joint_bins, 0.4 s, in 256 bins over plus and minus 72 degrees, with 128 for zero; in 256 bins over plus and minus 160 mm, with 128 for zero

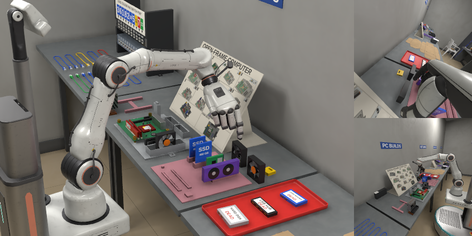R joints -6 17 86 -68 96 91, 658 -86 941, 23 -4 -97, -19 -98 -1, 64, tips 21 8 177, 21 125 178, 9 62 106, -14 57 93, -31 55 85. Torso joints 326. Base. Camera -586 -1582 1888, 50 76 -42, 83 -55 0

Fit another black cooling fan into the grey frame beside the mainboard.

134 130 127 130 121 128 121 128 128 128 128 128 128 128 128 128 128 128 128 128 128 128 128 128 128 128
